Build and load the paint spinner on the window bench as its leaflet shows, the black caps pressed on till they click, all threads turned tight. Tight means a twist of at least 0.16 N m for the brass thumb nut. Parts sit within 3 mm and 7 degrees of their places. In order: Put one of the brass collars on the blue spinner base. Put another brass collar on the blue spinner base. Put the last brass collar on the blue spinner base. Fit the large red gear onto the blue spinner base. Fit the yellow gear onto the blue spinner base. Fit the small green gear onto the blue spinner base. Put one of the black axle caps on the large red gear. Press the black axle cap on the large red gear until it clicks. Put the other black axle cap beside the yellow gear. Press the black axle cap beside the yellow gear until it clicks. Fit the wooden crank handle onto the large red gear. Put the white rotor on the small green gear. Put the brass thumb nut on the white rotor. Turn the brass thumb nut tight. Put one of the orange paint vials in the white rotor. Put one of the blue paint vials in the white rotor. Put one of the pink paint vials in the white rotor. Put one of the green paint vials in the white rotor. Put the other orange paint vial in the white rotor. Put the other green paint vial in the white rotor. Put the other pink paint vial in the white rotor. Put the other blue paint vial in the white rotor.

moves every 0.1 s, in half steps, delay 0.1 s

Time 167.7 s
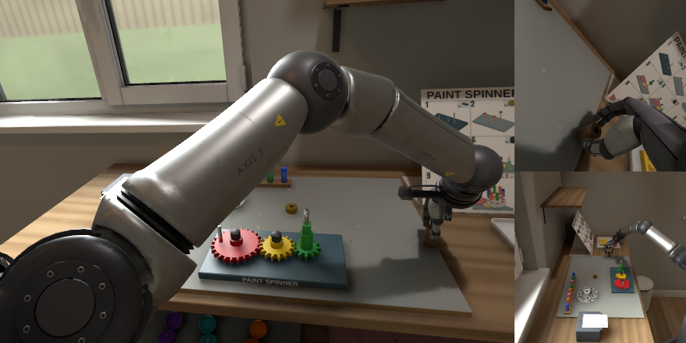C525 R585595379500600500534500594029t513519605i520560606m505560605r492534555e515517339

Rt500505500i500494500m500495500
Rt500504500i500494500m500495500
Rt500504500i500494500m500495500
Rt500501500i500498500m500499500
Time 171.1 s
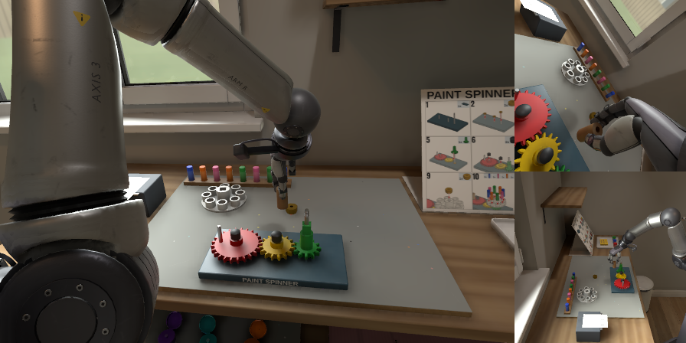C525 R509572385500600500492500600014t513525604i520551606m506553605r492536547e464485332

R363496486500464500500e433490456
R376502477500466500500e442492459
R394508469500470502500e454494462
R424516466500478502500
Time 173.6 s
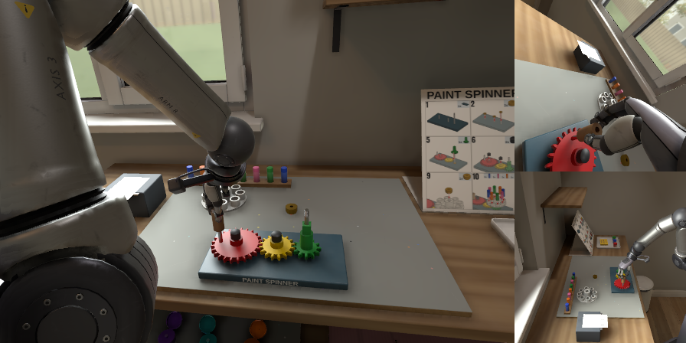C525 R480579378498600503465496593014t513525605i520551606m506553605r492537547e453482324

R498534500
R498536500
R498530500
R498520500
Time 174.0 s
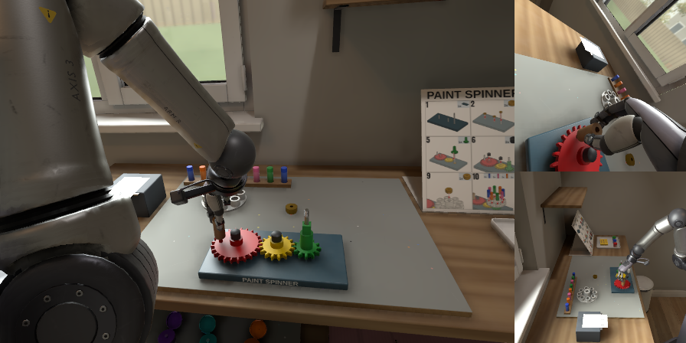C525 R480584378498600503465496594014t513525605i520551606m506553605r492537547e456483327

R498510500
R498504500
hold
hold
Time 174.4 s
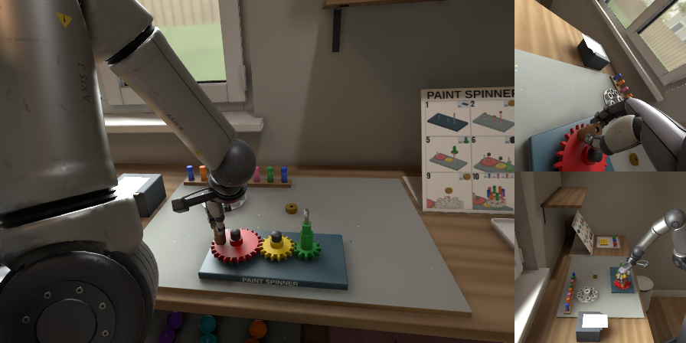C525 R480586378498600503465496594014t513525605i520551606m506553605r492537547e457484330

hold
Rt500506498i499497499m500498499
Rt499500500i500499500m500499500
Rt500498500i500502500m500502500
Rt500497500i500503500m500503500
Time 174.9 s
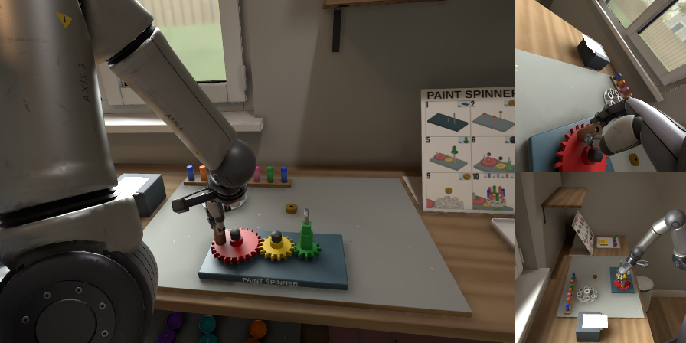C525 R480586378498600503465496594016t513524605i520551606m506553605r492537547e457484330

Rt500497500i500504500m500504500
Rt500494500i500509500m500507500r500499502
Rt500496500i500507500m500504500r500499504
Rm500503500r500499504
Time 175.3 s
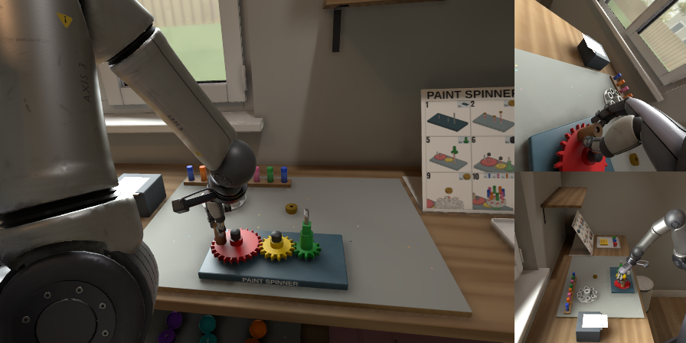C525 R480587378498600503465496594022t513521605i520554606m506556605r492537547e457484330

Rr500499505
Rt500500499r500499504
Rr500499504
Rt500501500r500499502
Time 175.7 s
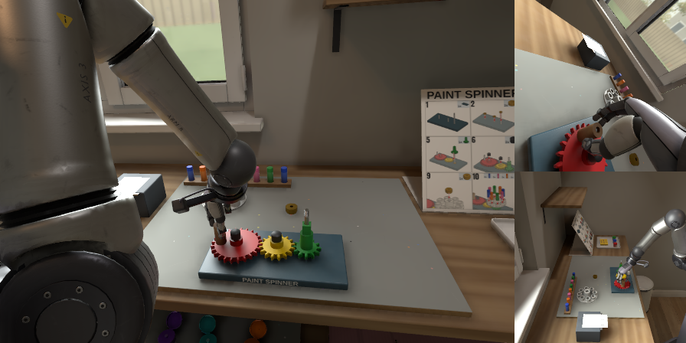C525 R480587378498600503465496594030t513518605i520561606m506560605r492535553e457484330

hold
hold
R500478502t500492500i500508499m500508500
R497460512t500491500
R496452542
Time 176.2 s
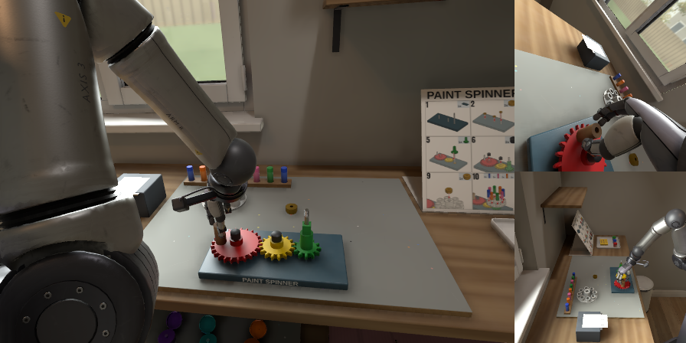C525 R480585379498600503465496594036t513515605i520564605m506564605r492534555e457484330

R494458575499500498500
R493472610e486524540
R493486632e488538563
R491498642499502498500
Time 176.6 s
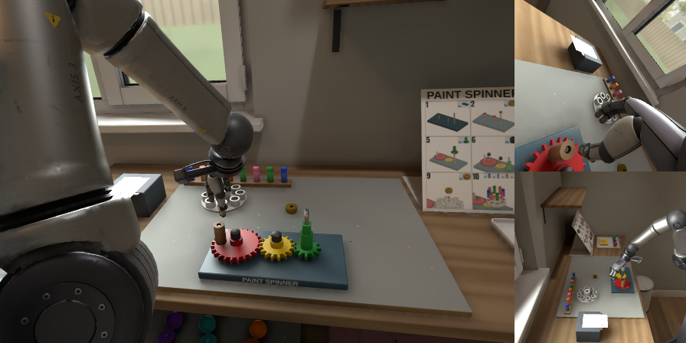C525 R480579390498600502465497594046t513510605i520568605m506568605r492534555e454484329

R491504644499502498500
R491512644
R492518640499500498500
R493526628e509576581
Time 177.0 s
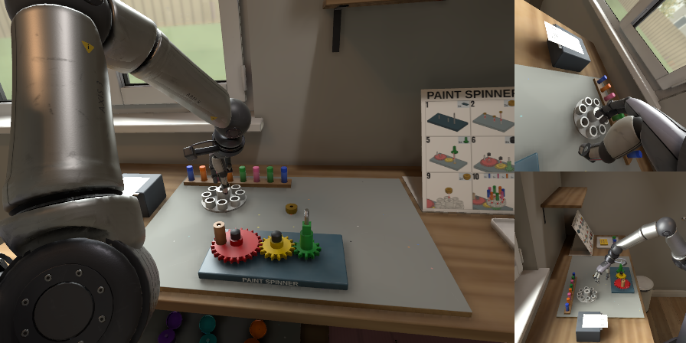C525 R479580413500600501465499594046t513510605i520569605m506568605r492534555e454492341

R493532612e509576570
R494536583e511566556
R496536557
R498526532
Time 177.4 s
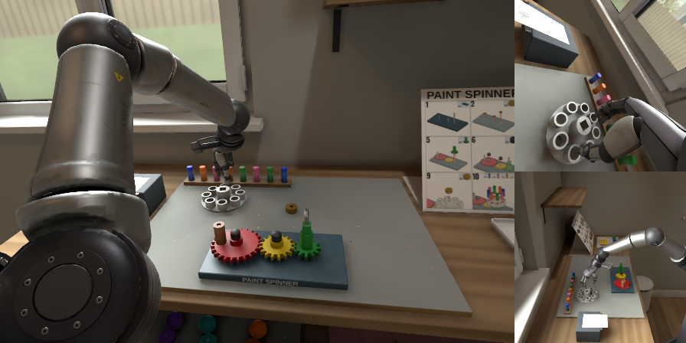C525 R478585430500600500465500594046t513510605i520569605m506568605r492534555e456504353

hold
hold
hold
hold
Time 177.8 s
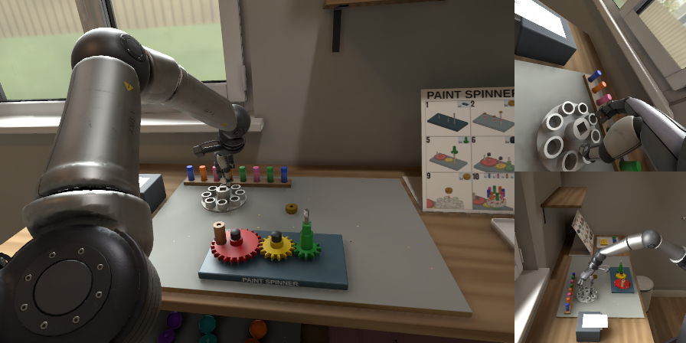C525 R478588433500600500465500594046t513510605i520569605m506568605r492534555e457508356

hold
hold
hold
R501496496
hold
hold
R499498498
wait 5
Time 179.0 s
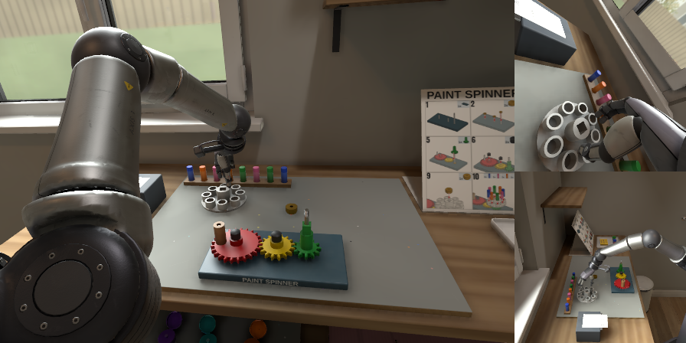C525 R478588433500600500465500594046t513510605i520569605m506568605r492534555e457508356

R492514498
R485528500
R484536500
R485536500t500502500i500499500
R490528499m500499500
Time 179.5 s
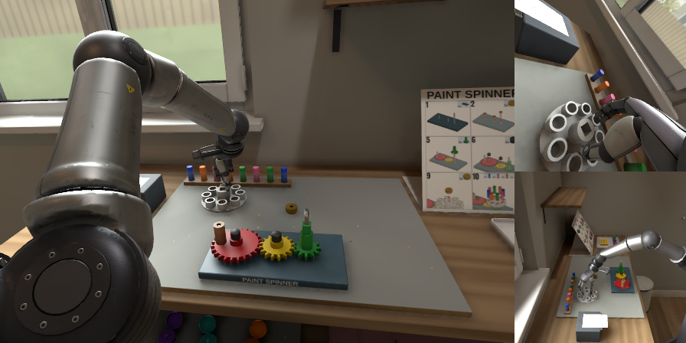C525 R477591434500600500465500594046t513510605i520569605m506568605r492534555e457509357

R494518499
hold
hold
hold
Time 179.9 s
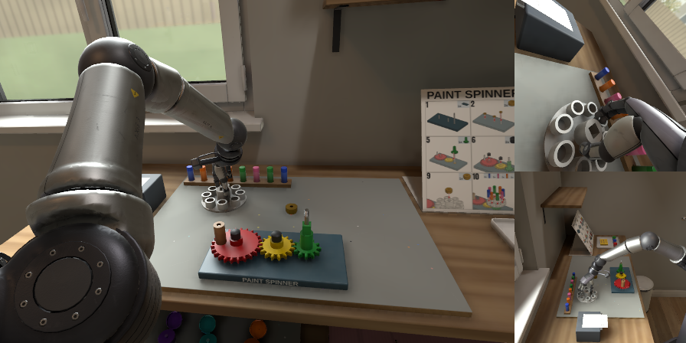C525 R476595434500600500465500594044t513512605i520568605m506567605r492534555e457511358

Rt500504500i500496500m500496500
Rt500505500i500495500m500495500
Rm500495500
Rt500504500i500496500m500495500
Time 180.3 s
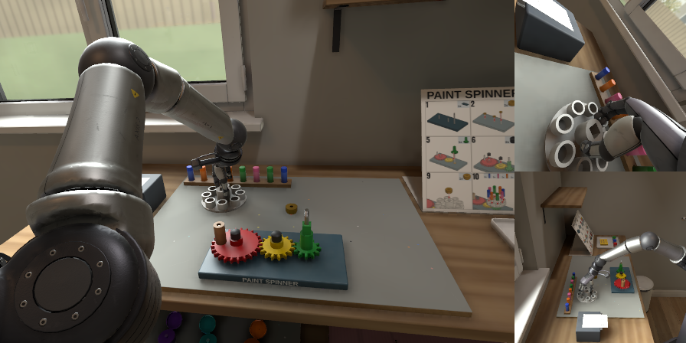C525 R476595434500600500465500594037t513515605i520564605m506564605r492534555e457511358

Rt500504500i500496500m500495500
Rt499500500i500496500m500498500
Ri500496501m500501500
Rt500505499i499500500m500498499
Rt501512498i499498500m499495499r500500498
Rt501515497i499496499m499493498
Rt501511498i500496499m500495499r500500497
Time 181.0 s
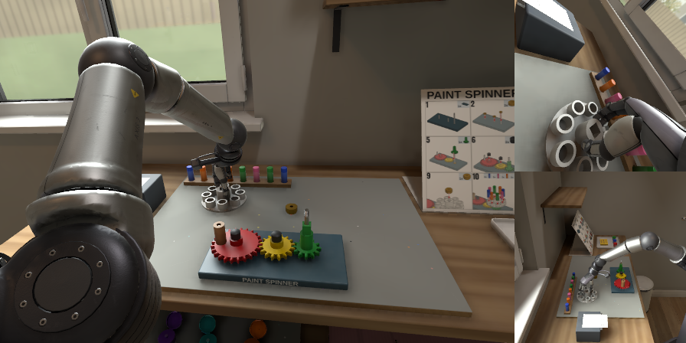C525 R476595434500600500465500594031t513517605i520561605m505561605r492534554e457511358

Ri500495499m500494498
Rt500511498m500493498r500500498
Ri499495499r500500498
Rr500500498
Rt501512498i499494499r500500498
Rr500500498
R499494498t501513497r500501498
R501478494
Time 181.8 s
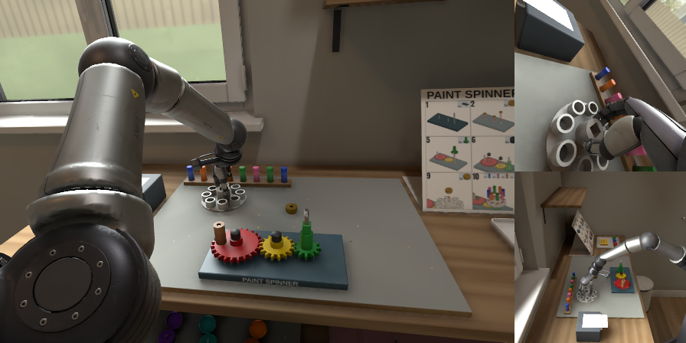C525 R476595434500600500465500594030t513518605i520560605m505560605r492534549e457511358

R504456491m500493498r500501499e491480487
R514432477500502500500r500501499e490464475
R526418461e492450465
R542412440500504500500t501515497i499493499m500492498e502438453
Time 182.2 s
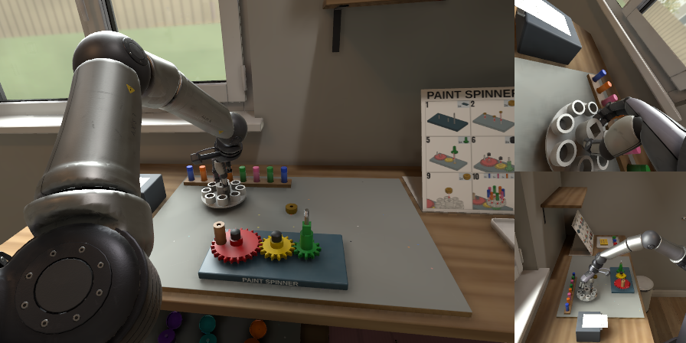C525 R476590433500600500465500594030t513518604i520560605m505560605r492535548e456508356

R556414423500504500500r499501499e507432446
R566422409500506500500i499493498e513432441
R570430402t501514497e517436440
R573438397498506500500e519442441
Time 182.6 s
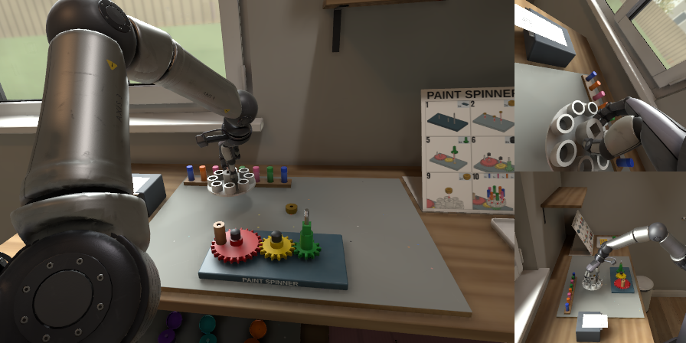C525 R484577422500600501467500595030t513518605i520560606m505560605r491536547e457498348

R576444395498508500500e521448441
R578450394498508500500e523454442
R577454391500508500500e524460444
R579460390500510500500e526464445
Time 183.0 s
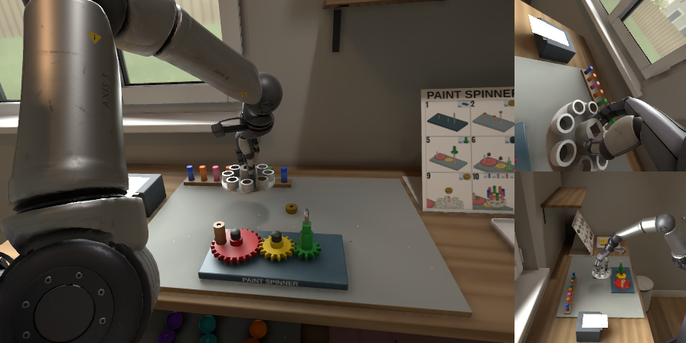C525 R496568406500600500471500596030t513518605i520560605m505560605r491536547e460489339

R579464390500510500500e525470451
R579470390498510500500e514482468
R577476391498512500500e507492487
R570484400498510500500e504500501
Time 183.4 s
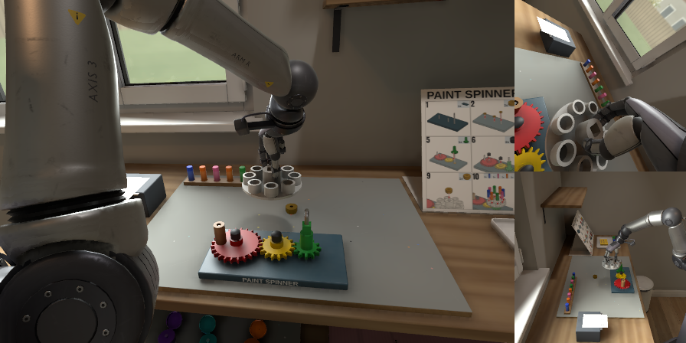C525 R509563389500600501476499597030t513518605i520560605m505560605r491536547e463484330

R561492412500510500500e514500501
R548506434500508500500e520502503
R532516454e518506511
R517516473
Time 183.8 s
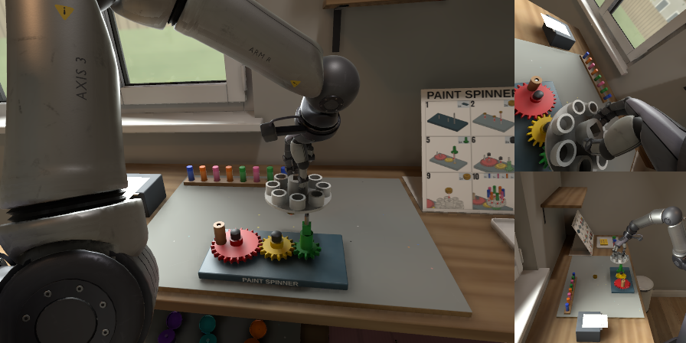C525 R518561376500600500481500598030t513518605i520560605m505560605r491536547e465483330

hold
R501502496
hold
hold
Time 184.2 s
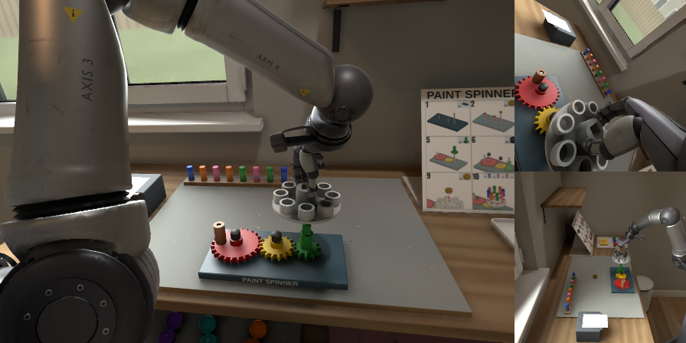C525 R522564371500600500482500598030t513518605i520560605m505560605r491536547e467484331

hold
hold
hold
R498498501
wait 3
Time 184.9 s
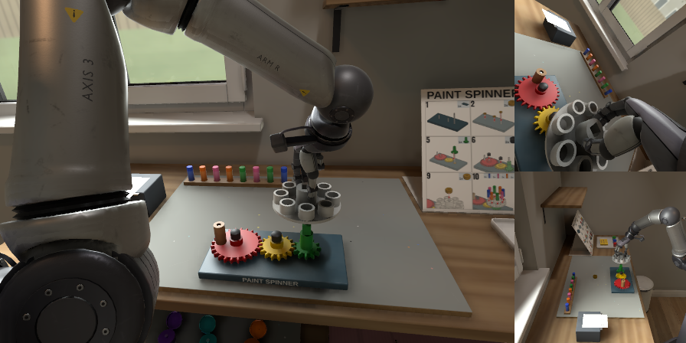C525 R522564372500600500482500598030t513518605i520560605m505560605r491536547e467484331

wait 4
R497510497501502496500
R497520495501504494500
R497534495501504494500
R497540495
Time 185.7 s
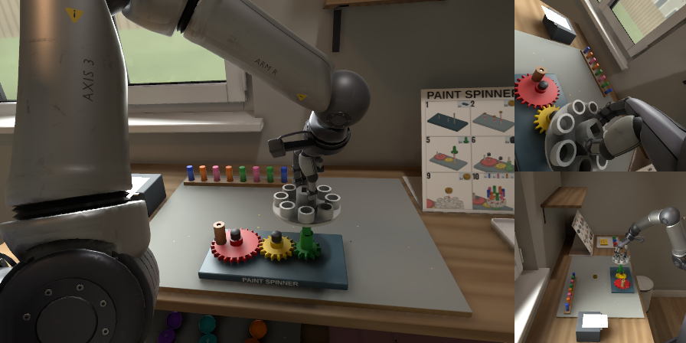C525 R522566371502600501484500599030t513518605i520560605m505560605r491536547e467484331

R497538497
R497532497
R499522498e509506513
R498516500
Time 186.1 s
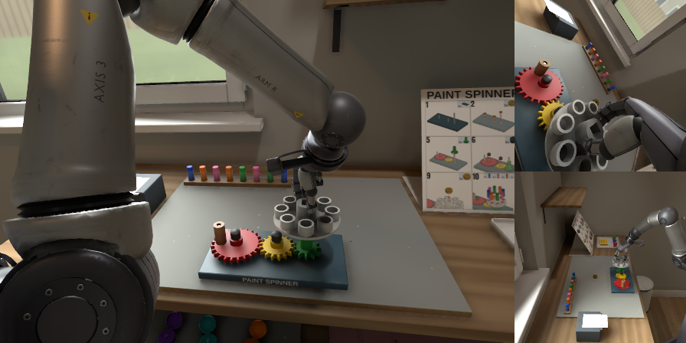C525 R522572371503600501484500599030t513518605i520560605m505560605r491536547e469485332

R498514500
R498512500
R498512500
R498514500
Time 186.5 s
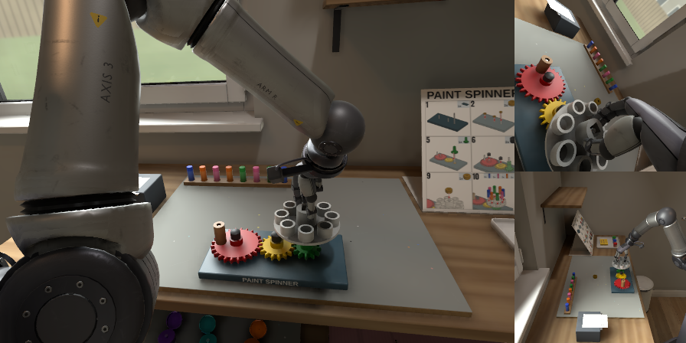C525 R522574371503600501484500599030t513518605i520560605m505560605r491536547e470486334

R499516498
R499516498
R499514498
R498512500t500514497
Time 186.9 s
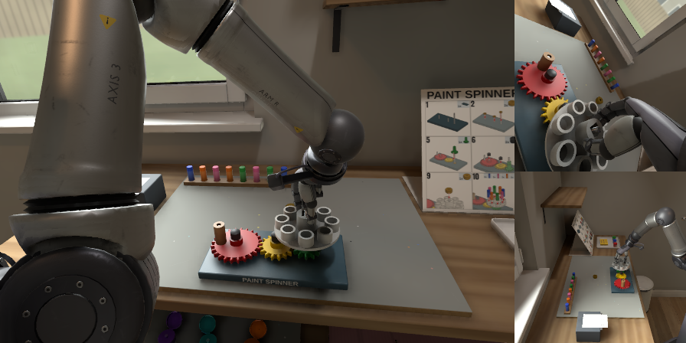C525 R522577371503600501484500599030t513518605i520560605m505560605r491536547e472486335

hold
hold
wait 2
R498500500t500507499i500497500m500496499
Rt501500500i500500501m500499500
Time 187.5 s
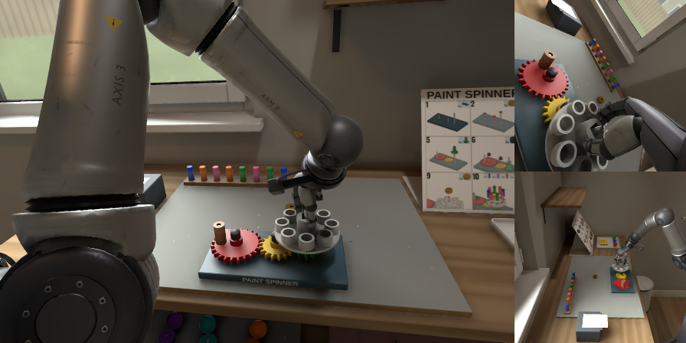C525 R522579371503600501484500599032t512517605i520561606m505561606r491536547e473486335

Rt500499500i500502500m500502500
Rt500498500i500503500m500503500
Rt500497500i500504500m500504500
Rt500494500i500505500m500505500r500499502
Rt500496500r500499504
Rr500499505
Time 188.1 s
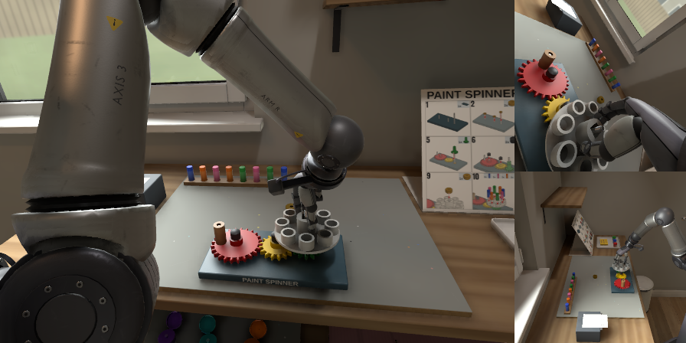C525 R522579371503600501484500599041t512512605i520565606m505566606r491536548e473487335

Rr501499505
Rr501499504
Rr500499504
hold
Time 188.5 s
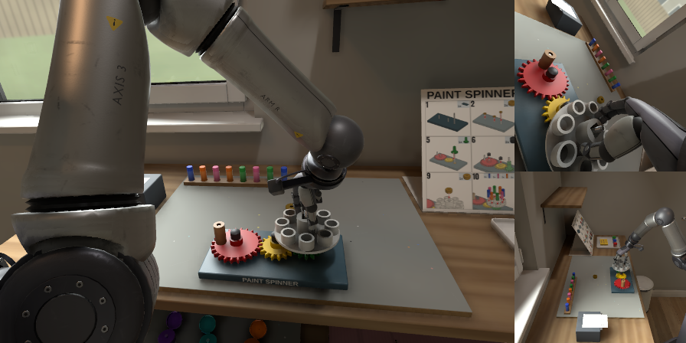C525 R522579371503600501484500599043t512511605i520567605m505567606r492535553e473487335

hold
R498464500
R498432500
R498404500e449484475
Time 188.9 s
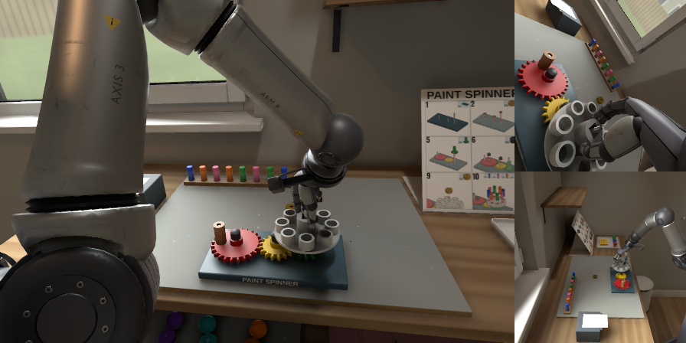C525 R522577371503600501484500599043t512511605i520567605m505567606r491534555e472486335

R497398497e449486475
R497424497
R498456500
hold
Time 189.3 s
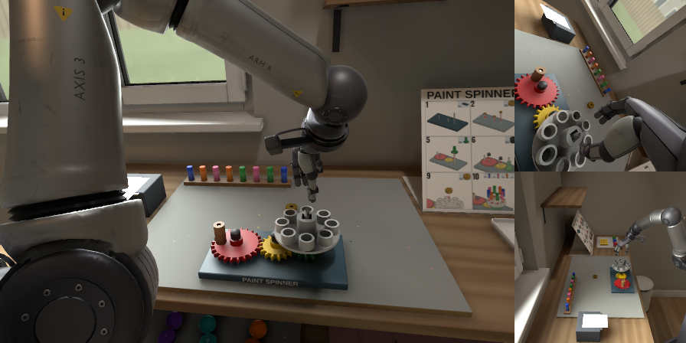C525 R521563371503600501484500599043t512511605i520567605m505567606r491534555e465484331

hold
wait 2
R499498498500502500500
R499502496496504499500
R502506490492506500500e500500500
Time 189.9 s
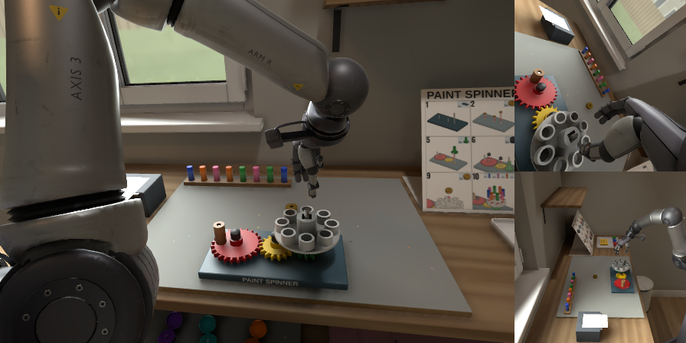C525 R522561371503600501484500599043t512511605i520567605m505567606r491534555e464484330

R506510483485510500500e504500501
R512514476479514501500e506500500
R518518468471520499500e506500501
R526520461466526496500e506500501
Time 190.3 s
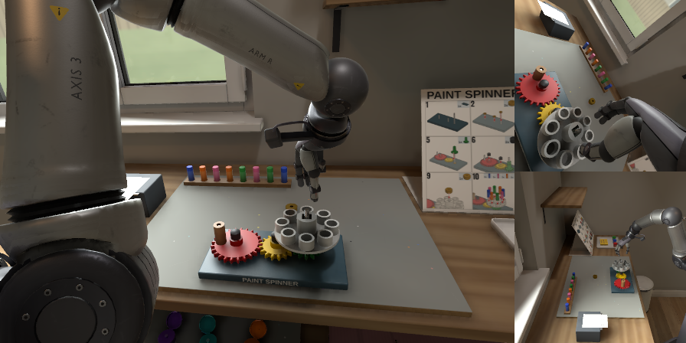C525 R523563369502600494489506599043t512511605i520567605m505567606r491534555e464484330

R534520455461532490500e506500501
R543518451460538486500e508500502
R554514450460542478500e508500502
R565508448462546470500e510502502
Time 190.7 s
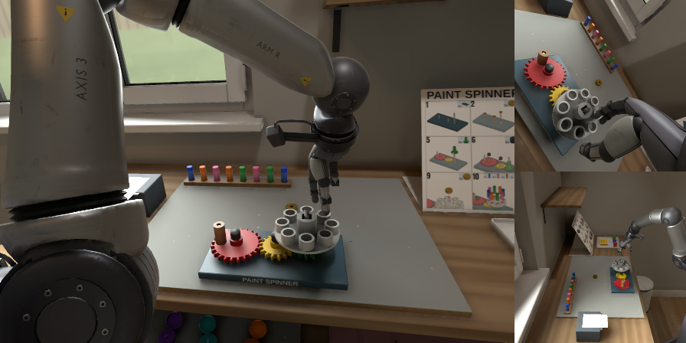C525 R528566362503597474505526596043t512511605i520567605m505567606r491534555e465484331

R574498453466546463500e510502502
R583488463472546454500e512502503
R591478475483542446500e511502505
R597468491492536440500e511502505
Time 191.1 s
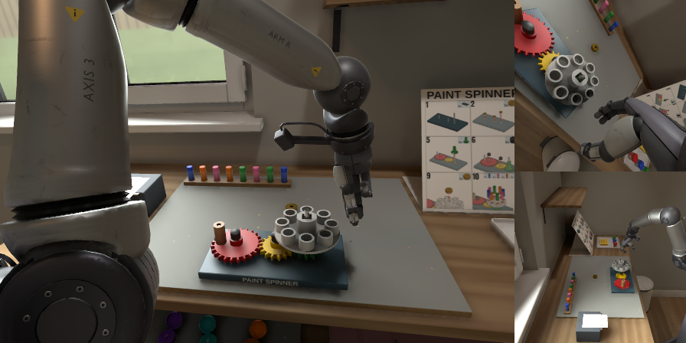C525 R539567353510588454534540585043t512511605i520567605m505567606r491534555e467484331

R598456510506528435500e514502503
R596448530518520436500e514502503
R588444553530510439500e514502503
R574442574538498446500e516504504
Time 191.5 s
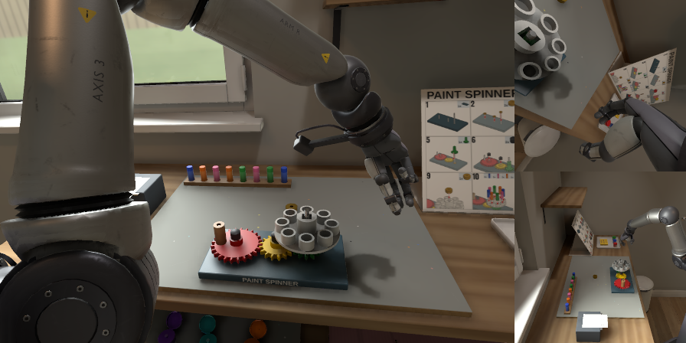C525 R555561353529581449560526575043t512511605i520567605m505567606r491534555e469484331

R557444595547486454500e516504504
R534448610551476468500
R510458618554468481500e514502503
R486468620552462497500e513504505
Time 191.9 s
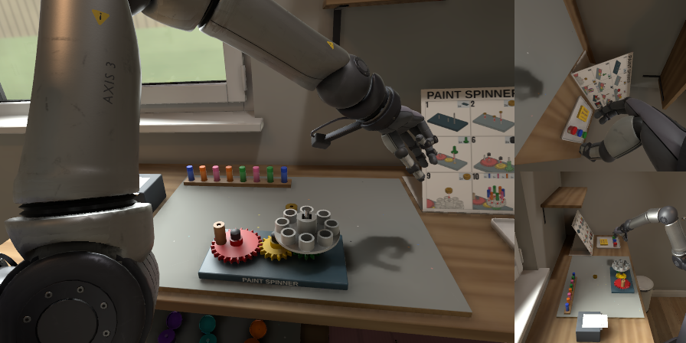C525 R566553364550579465562496578043t512511605i520567605m505567606r491534555e471485332

R464480619547456510500e513504505
R443492611542452523500e511504507
R426502599533452533500e508506508
R410510587523454541500e503508513
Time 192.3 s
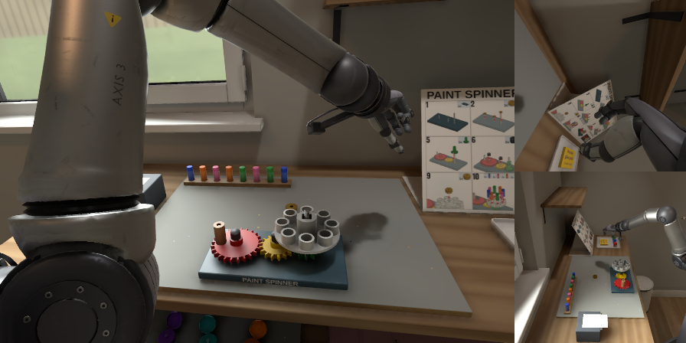C525 R564548387555583503542469585043t512511605i520567605m505567606r491534555e473485332

R397518575509454546500e495510519
R387524564497456547500e487516528
R380530552486456546500e476522537
R378534542477460542500e466530545
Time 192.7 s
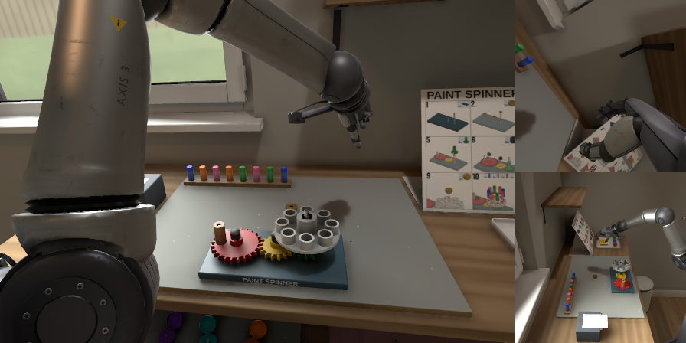C525 R549551401532592522526469591043t512511605i520567605m505567606r491534555e473486335

R381536532470462536500e459534547
R391536524468468527500e455538546
R407534518470472521500e458536543
R423530512474478514500e465534534
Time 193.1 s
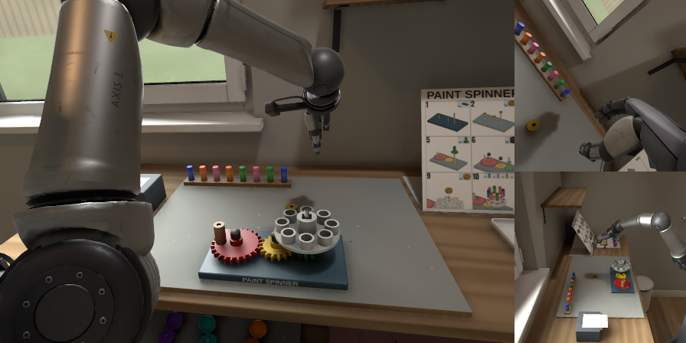C525 R530557407508599514511486598043t512511605i520567605m505567606r491534555e467491342

R443524506479484509500e475526527
R460516502486488507500e481518518
hold
hold
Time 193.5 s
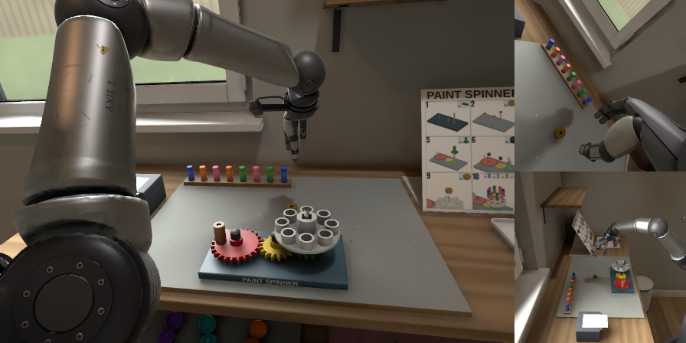C525 R519561408501600501501499600043t512511605i520567605m505567606r491534555e461496347

hold
hold
R501516504t500501500i500499500m500499500
R504536509
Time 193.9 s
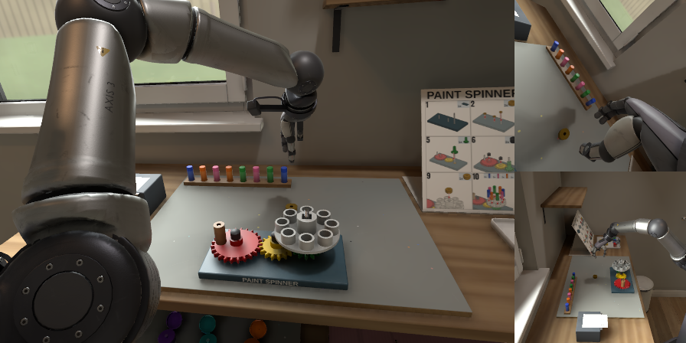C525 R518562408500600500500500600043t512511605i520567605m505567606r491534555e461496347

R506560516
R509578521
R509594521
R509604521
